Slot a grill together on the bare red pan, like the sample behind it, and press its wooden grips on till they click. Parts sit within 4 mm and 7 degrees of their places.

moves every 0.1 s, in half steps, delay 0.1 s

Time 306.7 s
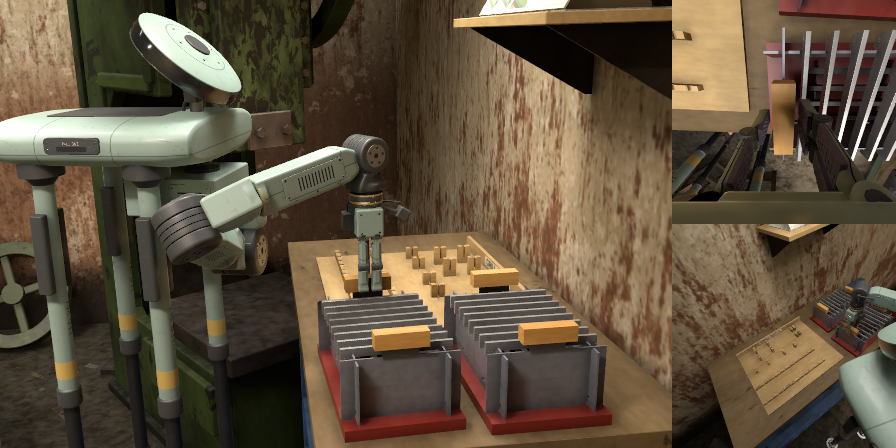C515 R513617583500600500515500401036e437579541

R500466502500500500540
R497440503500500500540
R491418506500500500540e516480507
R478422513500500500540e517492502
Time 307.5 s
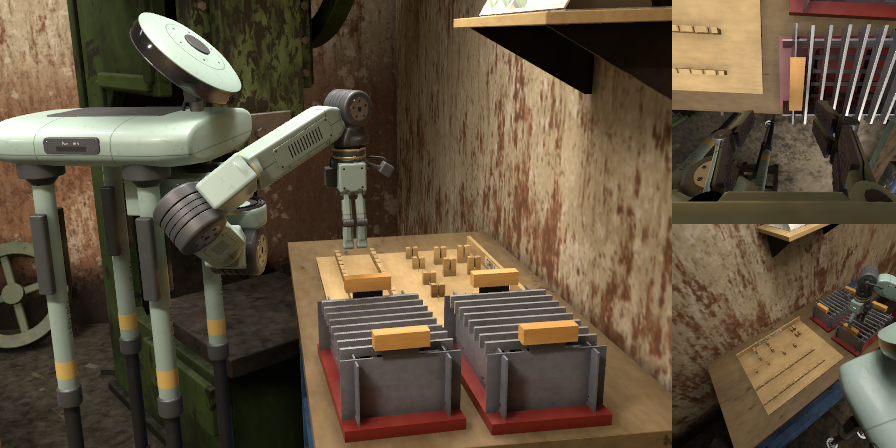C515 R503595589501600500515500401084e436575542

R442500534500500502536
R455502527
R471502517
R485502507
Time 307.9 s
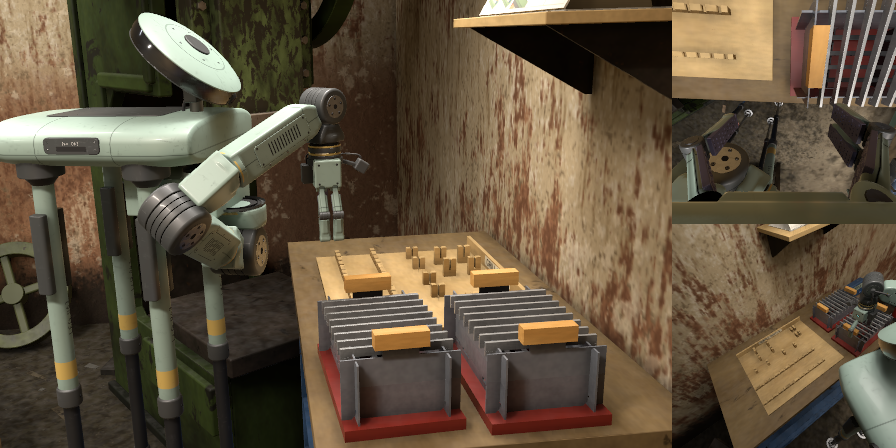C515 R494595594501600500515499401114e431575543

hold
hold
hold
hold
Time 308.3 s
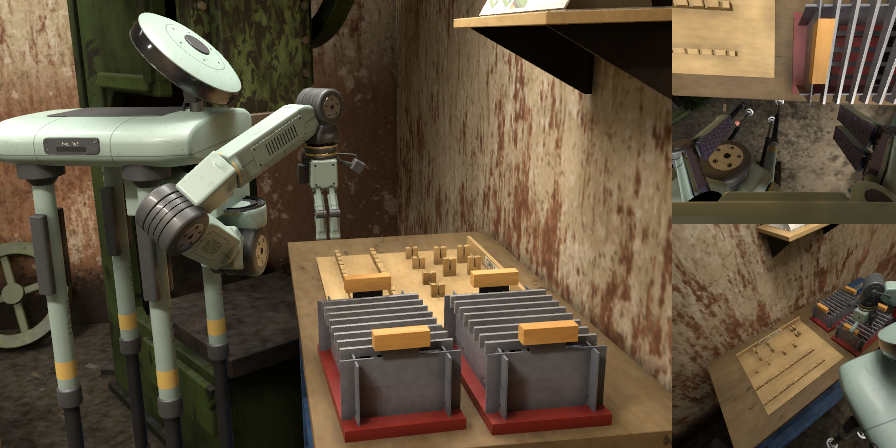C515 R492596595500600500515500401120e430575543

hold
hold
hold
hold
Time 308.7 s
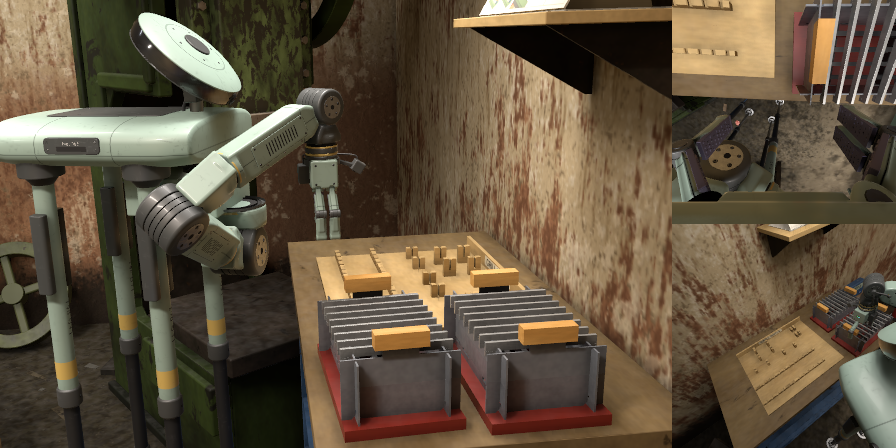C515 R492596595500600500515500401120e430575543

hold
hold
hold
hold
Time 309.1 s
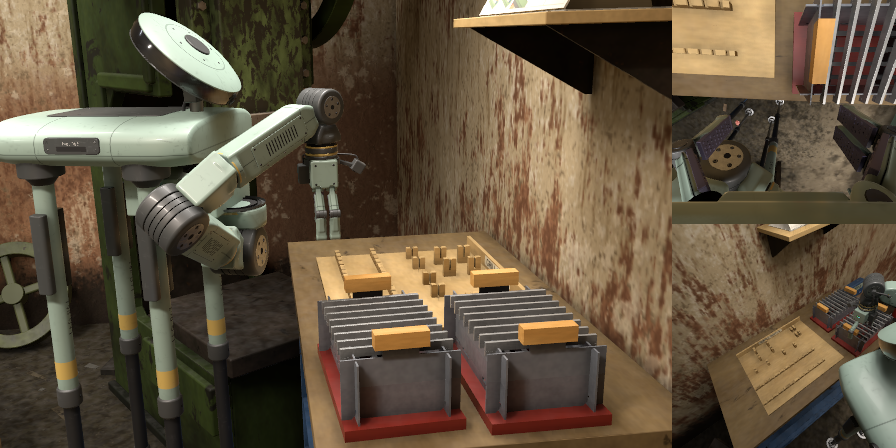C515 R493596595500600500515500401120e430575543

done
